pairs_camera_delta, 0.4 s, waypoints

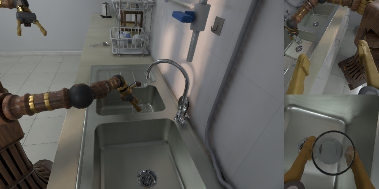R -28 66 1021, 49 65 57, 18 57 -80, 63. L -572 -324 880, 46 86 -24, -75 23 -62, 100. Camera 799, 7 -82 -57

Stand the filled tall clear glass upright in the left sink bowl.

R: position x=-81 y=-16 z=+11 rotation rx=+0.1 ry=+0.4 rz=+0.1 grip=-18 | L: position x=-1 y=+0 z=+0 rotation rx=+0.1 ry=+0.0 rz=-0.1
